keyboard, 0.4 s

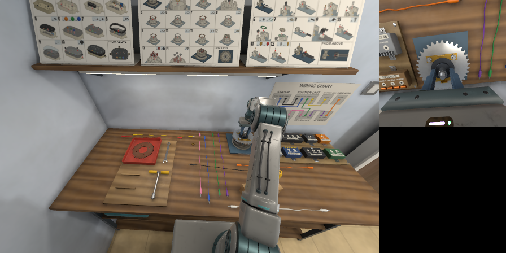R 375 644 669, 0 100 0, -100 0 7, 34. Base. Head 2 41. Camera 761, 0 66 75, 100 0 0

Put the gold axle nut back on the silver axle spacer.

> a14 r37
